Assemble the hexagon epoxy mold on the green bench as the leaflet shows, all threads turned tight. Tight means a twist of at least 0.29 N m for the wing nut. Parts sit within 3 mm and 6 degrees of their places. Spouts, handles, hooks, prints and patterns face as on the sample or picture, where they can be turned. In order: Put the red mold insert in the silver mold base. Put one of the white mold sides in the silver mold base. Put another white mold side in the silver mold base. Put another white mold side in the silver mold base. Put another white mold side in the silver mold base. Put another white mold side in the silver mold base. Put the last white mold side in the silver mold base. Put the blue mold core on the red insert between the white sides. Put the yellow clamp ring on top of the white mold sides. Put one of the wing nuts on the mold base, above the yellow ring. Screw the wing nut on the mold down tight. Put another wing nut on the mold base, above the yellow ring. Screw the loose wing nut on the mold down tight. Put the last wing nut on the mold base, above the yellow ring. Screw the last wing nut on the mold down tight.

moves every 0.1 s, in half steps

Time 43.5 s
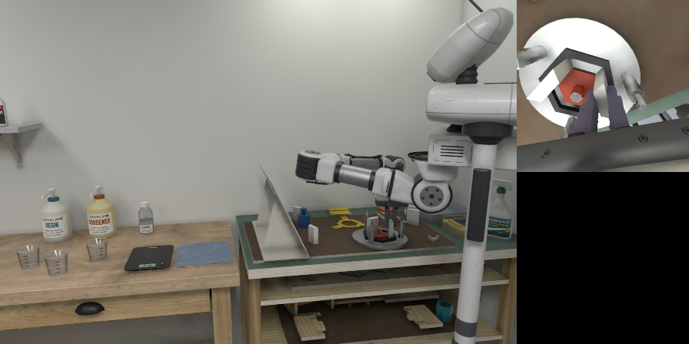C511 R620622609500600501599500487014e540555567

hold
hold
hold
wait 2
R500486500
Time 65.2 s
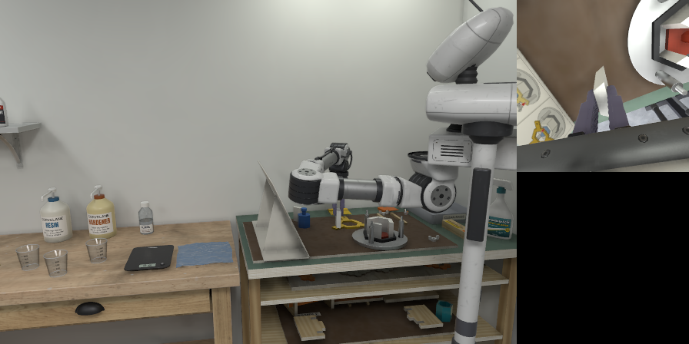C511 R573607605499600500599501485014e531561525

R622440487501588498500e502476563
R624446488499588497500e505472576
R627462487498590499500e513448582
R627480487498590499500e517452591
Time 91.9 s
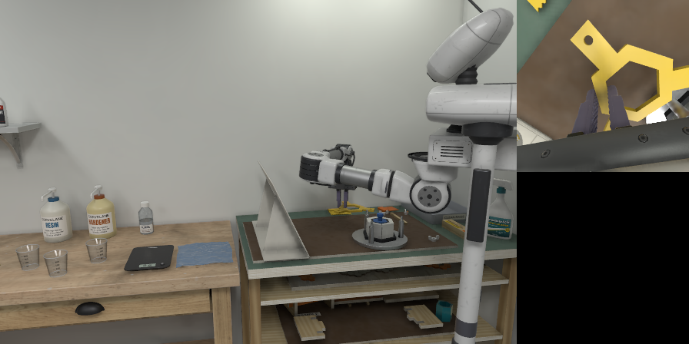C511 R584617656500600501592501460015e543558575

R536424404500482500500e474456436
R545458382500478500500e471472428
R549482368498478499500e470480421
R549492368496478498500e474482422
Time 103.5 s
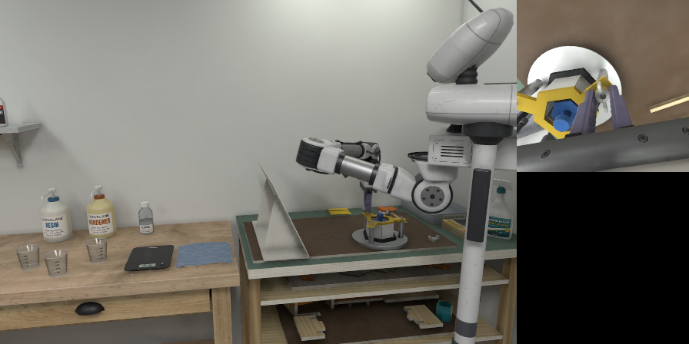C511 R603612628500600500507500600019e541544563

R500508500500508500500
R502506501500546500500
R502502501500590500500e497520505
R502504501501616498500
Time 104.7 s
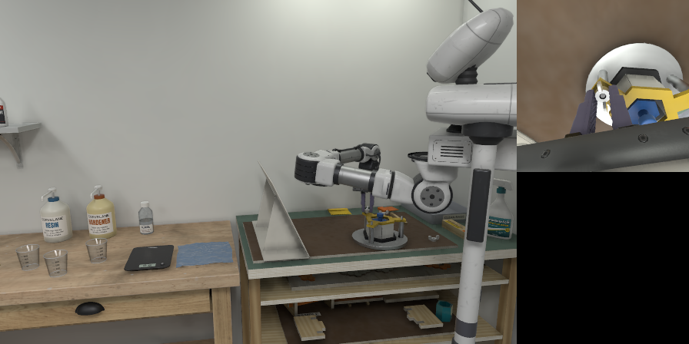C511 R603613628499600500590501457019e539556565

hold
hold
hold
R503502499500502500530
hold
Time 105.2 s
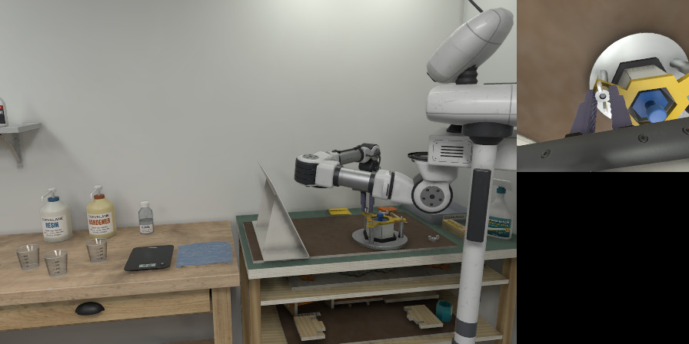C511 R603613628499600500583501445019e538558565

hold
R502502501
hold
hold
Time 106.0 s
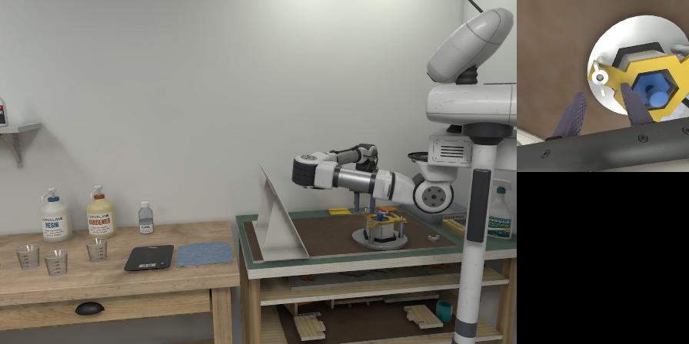C511 R599613623499600501583501444049e536557558

R434498521498502499500e491504473
R439502546
R477502565500502500500
R533500579502504501500
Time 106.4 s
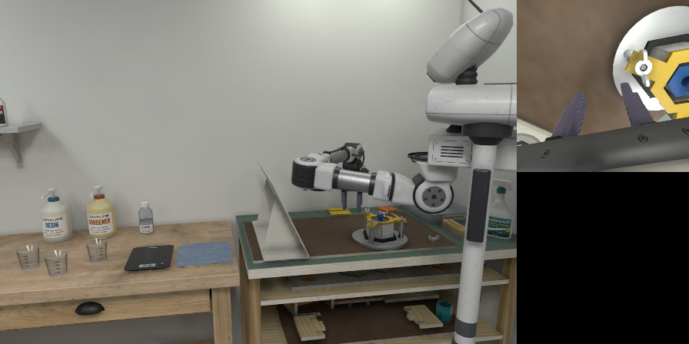C511 R589612633500600500582500443049e536558557

R568500565
R569500527e525494557
R553500488500502500500e510492521
R543500468e503492504
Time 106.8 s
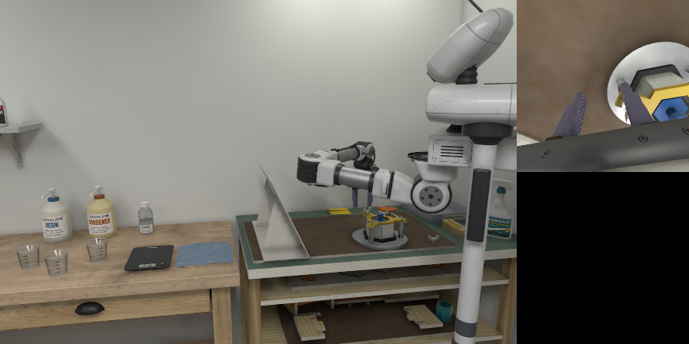C511 R601612637500600500581500441048e541558570

R518500451500504500500e489496477
R478498431e473500438
R448498439500502500500e467504421
R444500474e478506445
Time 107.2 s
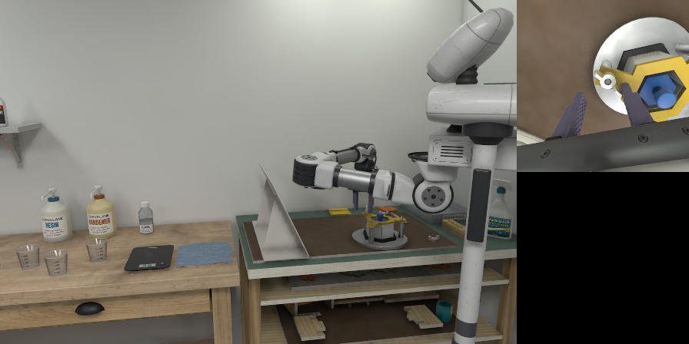C511 R597612626500600501580501440049e537557560

R453500515498504499500e492506480
R460502536e499504502
R484502550500504500500e510502529
R525500568e527496567
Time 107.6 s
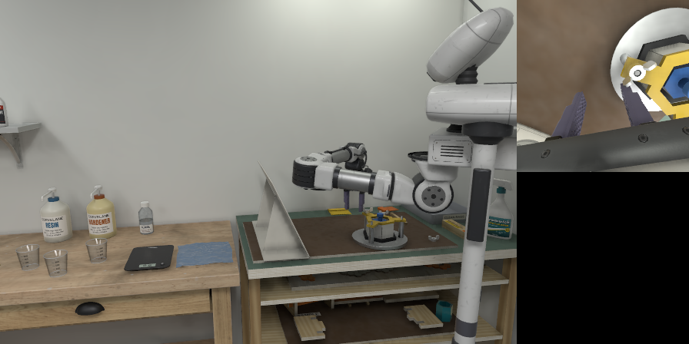C511 R590612632500600500579500438049e536558559

R555500561
R561500526500502500500
R549500486
R541498467500504500500
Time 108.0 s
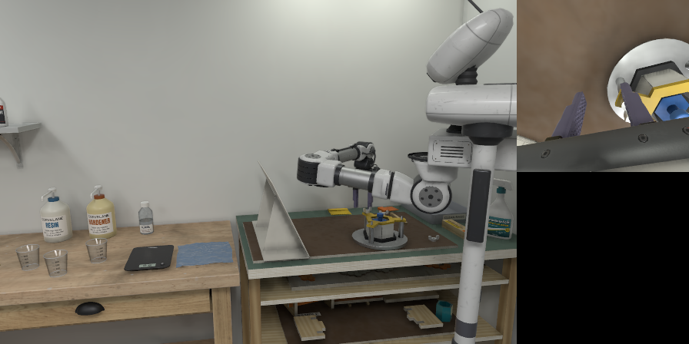C511 R601612637500600500578500437048e541558570

R515498452
R475500434500502500500e470498434
R446500442501502498500
R443500476
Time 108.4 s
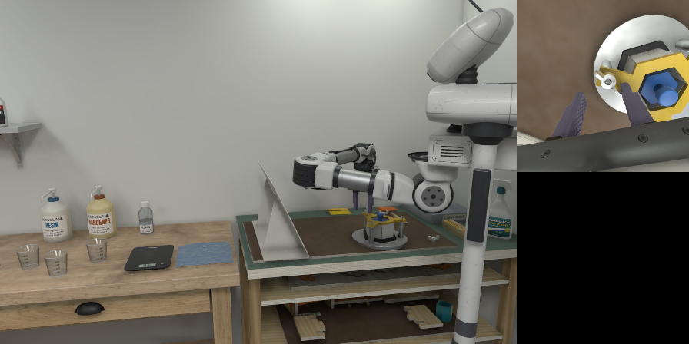C511 R598612627500600500577500436049e537558560

R453500515500504500500
R460502536
R488502552
R529500568500502500500e528494570
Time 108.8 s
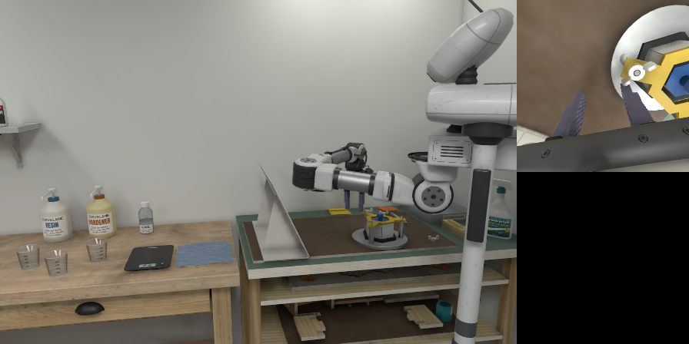C511 R591612632500600500576500434048e536560560

R558500558500504500500e534492577
R560500523e524490550
R546500483500502500500
R536498462500502500500
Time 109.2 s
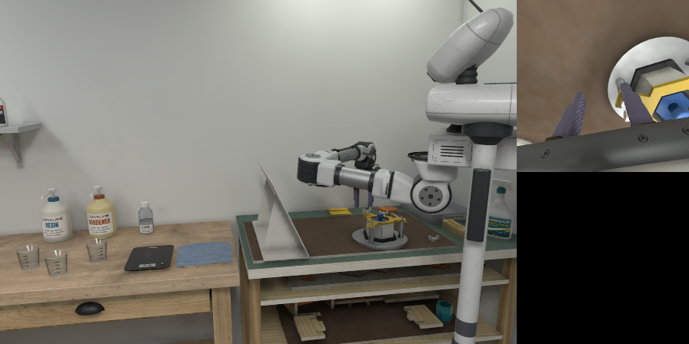C511 R602612637500600500574500433048e541558571

R514498453500504500500
R479500443
R468502451500502500500
R495506478500502500500
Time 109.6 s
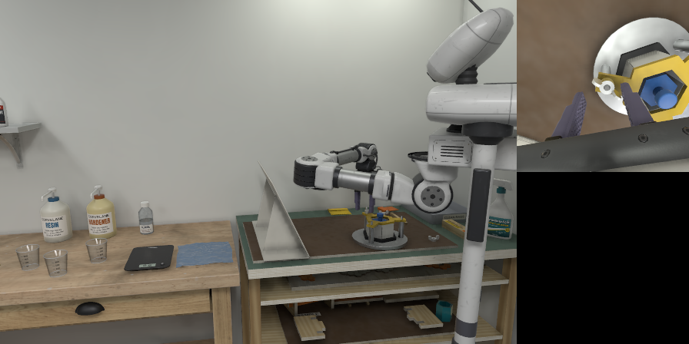C511 R600612627500600501573501431049e537559563

R520508501
R519506507
hold
hold
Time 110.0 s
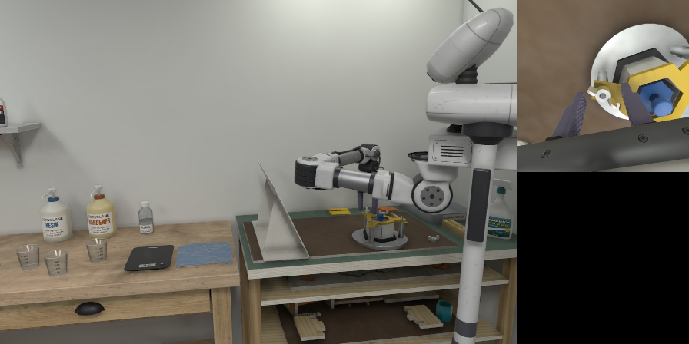C511 R603613628500600500572500431049e538559565

R500500500500500500464
hold
hold
hold
hold
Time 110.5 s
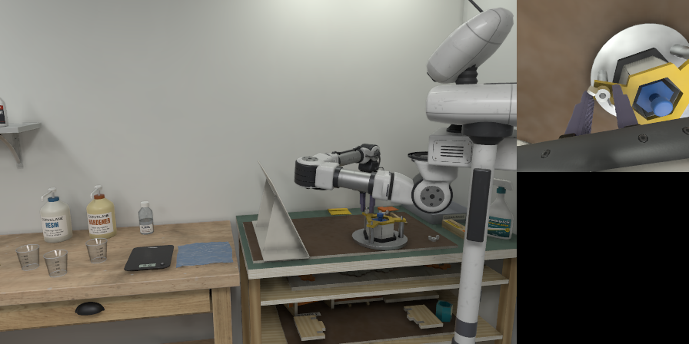C511 R603613628500600500572500431020e538559565

hold
hold
hold
R500500500500508500492
R500500500500544500500e500500500
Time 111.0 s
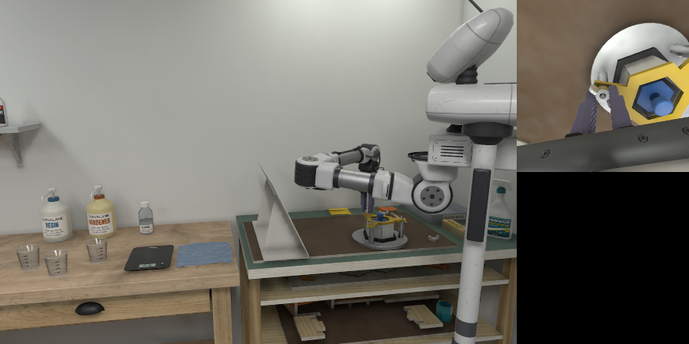C511 R603613628500600500569501428018e538559565

R500500500498582499500
R500500500498606499500e499512502
R500500500501610498500
R498500499501612498500e500514500
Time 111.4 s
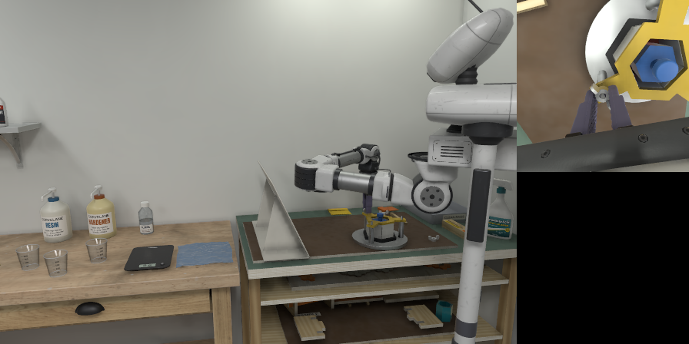C511 R603613628500600501506501400018e538562565

R500500500500612500504
R500500500500612500500
R501500498500612500500e501512503
R501500498498612499500
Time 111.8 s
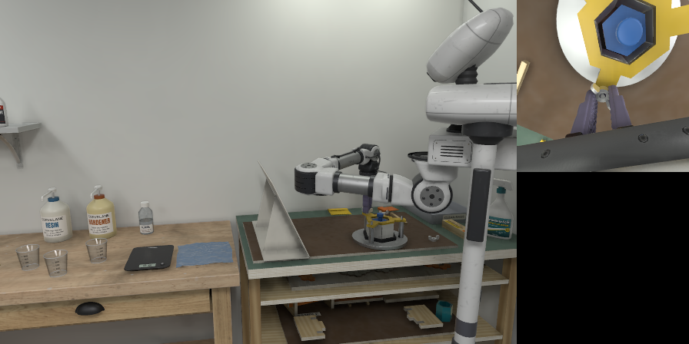C511 R603613628500600501435500424017e538565565

R501500498498612499500e498506499
R499500497498612499500
R499500497498604499500
R498500499500570500500
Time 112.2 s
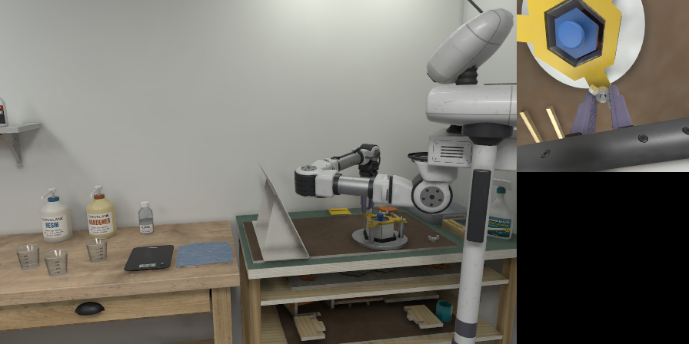C511 R603613628500600500401500485018e538567566

R500500500500532500500
hold
hold
R498500499500504500514
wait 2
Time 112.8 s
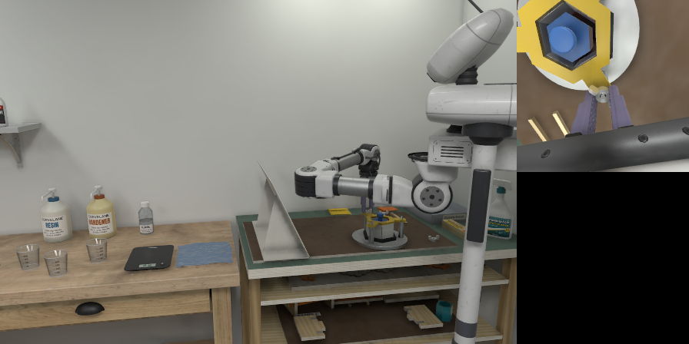C511 R603613628500600500400500491018e538568566

hold
hold
hold
hold
hold
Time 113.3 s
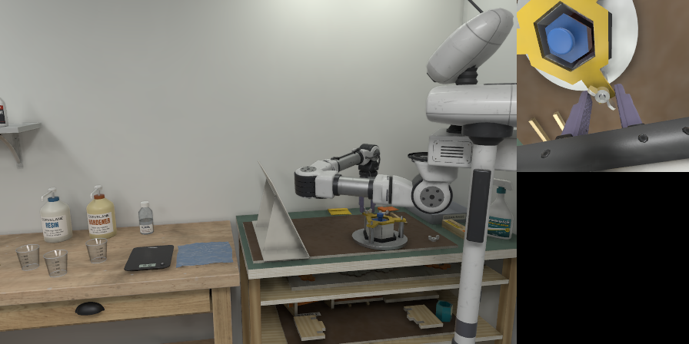C511 R602613628500600500400500492032e538568566

R500486500
R503472499e503478504
R511460496500494500500
R525458490500486500507
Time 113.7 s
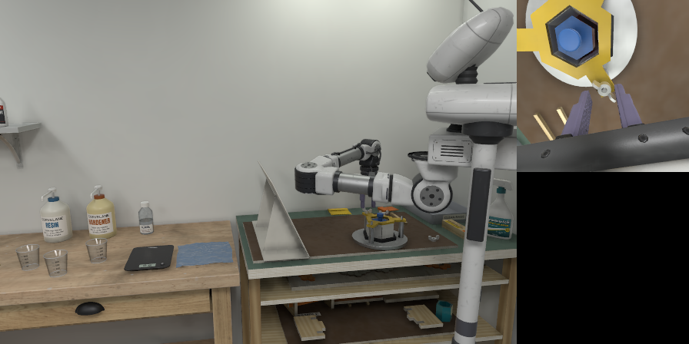C511 R604608627500600500401500490032e538564566

R553468479500468500500
R582480469500452500500e523470540
R604494460500438500500e533466554
R616502455500432500500e541462562
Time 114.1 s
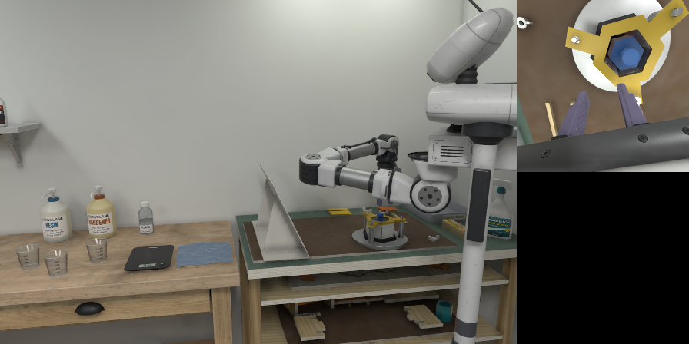C511 R621604621500600501410500457039e542559573

R621508453500428500500e551464572
R619512454500430500500e560468577
R603518459498438499500e560472568
R584526466498448499500
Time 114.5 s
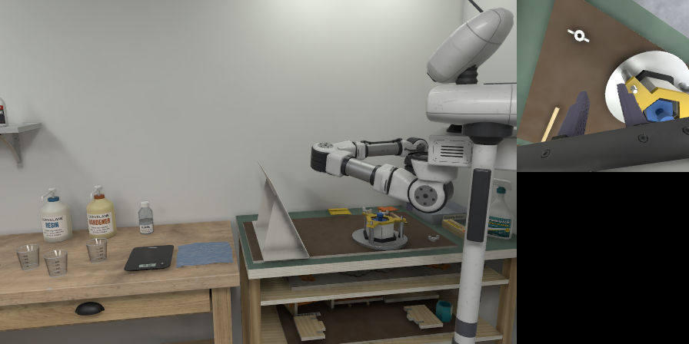C511 R642607612500600500437500422039e554552588

R572550471500454500500
R570570472500458500500
R564584474500462500500
R554580480501468498500e551526545
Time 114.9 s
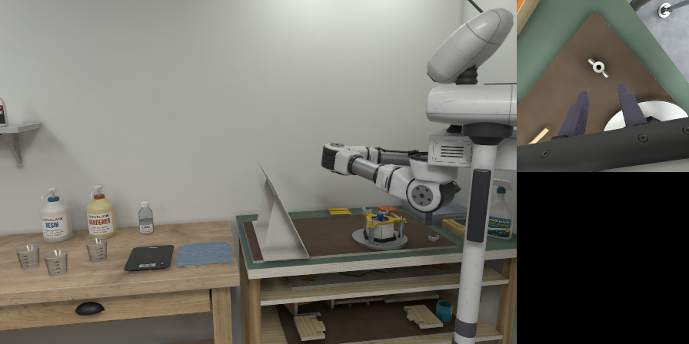C511 R656621607499600500461499408039e565554599

R536562486501478498500
R518542491500488500500
R506522496
hold
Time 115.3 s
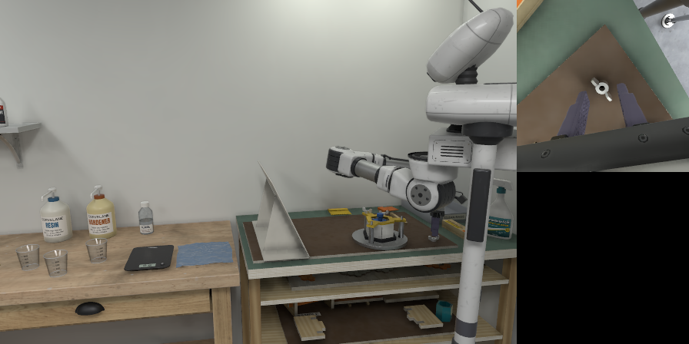C511 R659629605499600500468500405039e570557604

hold
hold
R497510501501500498491
R496522503501498498500
R496530503
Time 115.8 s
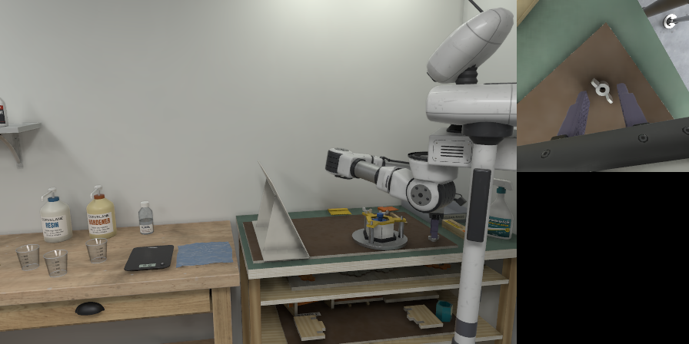C511 R659632606500600500469500405039e570559603

R499528502
R500518500
hold
R500500500
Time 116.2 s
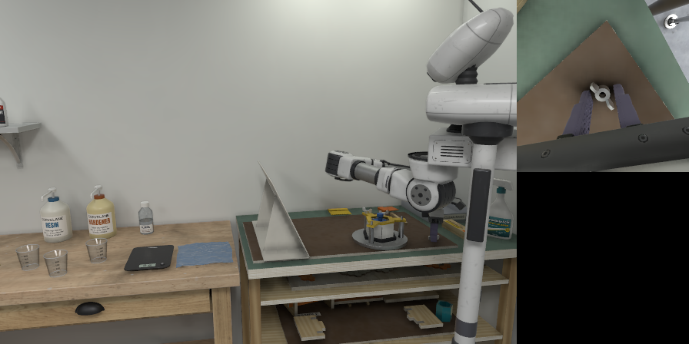C511 R659635606500600500469500405030e570561604

R500500500500500500483
hold
R500500500
hold
R500500500500500500494
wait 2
R497484501
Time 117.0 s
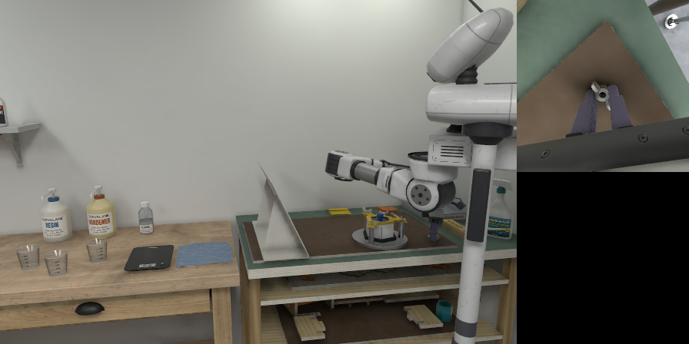C511 R659635606500600500469500405017e570561604

R490464502e486474488
R468436502500496500500e464460469
R445412504500490500500e448450448
R423398507500486500500e430448425
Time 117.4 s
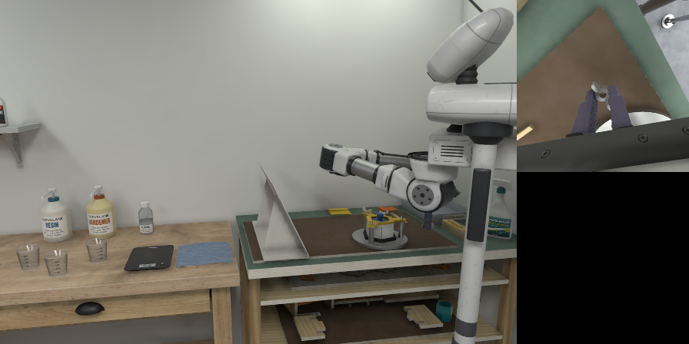C511 R651621606501600501473501404017e563554598

R410400507500486500500
R403422506500486500500
R404450504500486500500
R428486505499488502500
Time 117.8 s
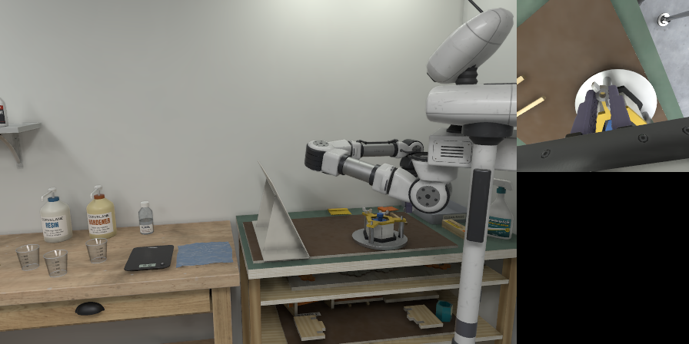C511 R633607607501600501483501402017e548549580

R458512504499492502500
R484516501
R496508500
hold
hold
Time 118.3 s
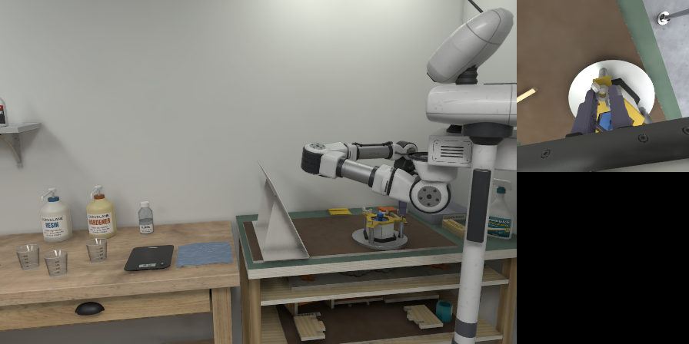C511 R629609607500600501485501401017e545550575

R497506501
R496510500
R496512498
R498508499
